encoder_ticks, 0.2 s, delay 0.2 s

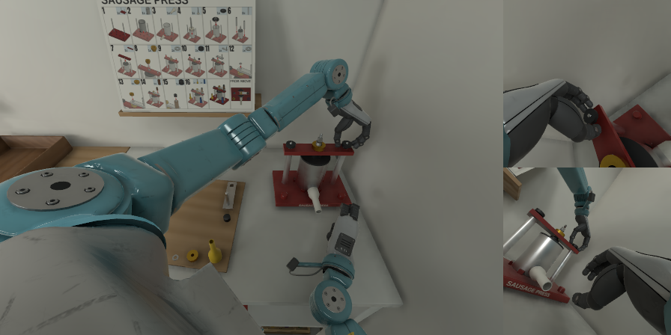R joints 26 -1 -66 83 -74 -47 98, 497 129 84, 77 34 -54, 55 6 83, 40, tips 15 19 124, 21 74 125, 4 74 125. L joints 73 22 -30 54 57 -80 -28, 662 235 195, 0 1 -100, -77 64 1, 37, tips 16 -21 124, 24 -73 125, 6 -73 125. Torso joints 351. Base. Head 47 42. Camera 110 62 554, 50 54 -67, 74 -68 0
2344,2035,1297,2998,1202,1508,3160,40,15,19,124,21,74,125,4,74,125,2879,2296,1707,2660,2695,1136,1724,37,16,-21,124,24,-73,125,6,-73,125,351,0,0,2048,2587,2530

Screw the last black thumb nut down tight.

2344,2035,1298,2997,1202,1508,3161,40,15,19,124,21,74,125,4,74,125,2815,2278,1668,2859,2353,1068,2349,38,16,-20,125,24,-73,126,6,-73,125,351,0,0,2048,2586,2530
